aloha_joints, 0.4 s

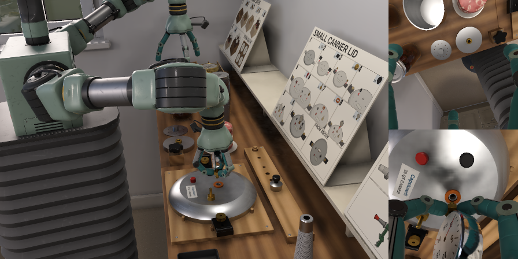R joints 108 48 -123 119 -114 79 -125, 440 -252 75, 5 -1 -100, 98 -17 5, 14, tips 0 -17 132, 12 7 132, -13 7 132. L joints 114 36 -91 102 -110 122 -64, 459 161 299, 0 0 -100, 0 -100 0, 142, tips 0 82 147, 71 -41 147, -71 -41 147. Torso joints 404. Base. Camera 129 -1177 673, 24 87 -43, 96 -29 -5
[1.993, 0.621, -1.584, 1.788, -1.922, 2.132, -1.113, 1.00, 0.000, 0.082, 0.147, 0.071, -0.041, 0.147, -0.071, -0.041, 0.147, 1.881, 0.846, -2.151, 2.072, -1.996, 1.371, -2.177, 0.10, 0.000, -0.017, 0.132, 0.012, 0.007, 0.132, -0.013, 0.007, 0.132, 0.404, 0.000, 0.000, 0.000]

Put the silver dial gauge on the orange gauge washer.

[1.993, 0.621, -1.584, 1.788, -1.922, 2.132, -1.113, 1.00, 0.000, 0.082, 0.147, 0.071, -0.041, 0.147, -0.071, -0.041, 0.147, 1.861, 0.853, -2.152, 2.076, -2.028, 1.338, -2.169, 0.00, 0.000, -0.012, 0.129, 0.004, 0.003, 0.127, -0.005, 0.003, 0.127, 0.404, 0.000, 0.000, 0.000]
